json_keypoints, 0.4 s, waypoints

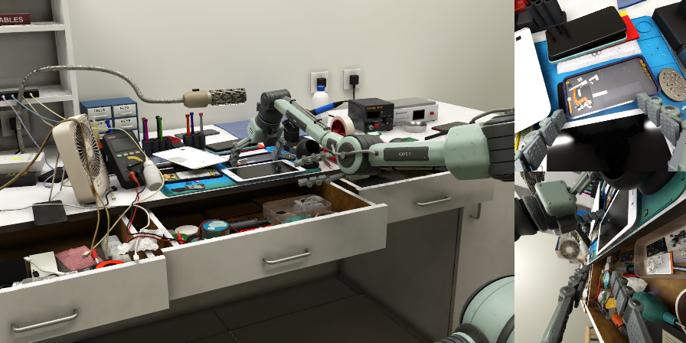R 676 256 34, 47 86 -21, -8 -19 -98, 40. L 885 300 14, 57 0 -82, 0 -100 0, 116. Camera -548 968 475, 86 -41 -30, -43 -90 -2
{"right": {"points": [619.7, 152.7, 58.7, 678.2, 261.6, 62.8, 673.1, 250.1, 4.2]}, "left": {"points": [816.4, 299.6, 112.5, 885.0, 232.0, 13.7, 884.6, 368.0, 14.0]}}

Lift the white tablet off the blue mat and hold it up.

{"right": {"points": [645.3, 169.6, 30.6, 707.0, 275.9, 43.7, 703.0, 268.7, -15.7]}, "left": {"points": [798.7, 300.2, 111.8, 867.4, 232.6, 13.1, 867.0, 368.6, 13.3]}}
